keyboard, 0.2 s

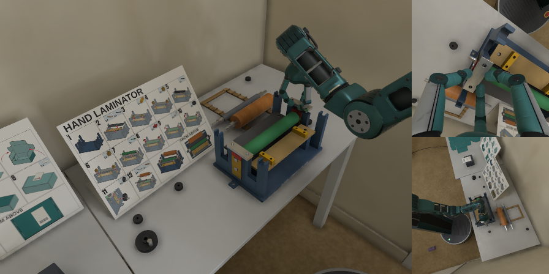R 256 542 758, 3 100 2, -75 3 -66, 25, tips 0 -27 152, 16 9 149, -16 9 150. Base. Camera 695, -5 66 75, 100 7 0

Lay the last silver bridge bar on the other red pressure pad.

> f11 s1 x15 index 1 1 1 middle -1 1 1
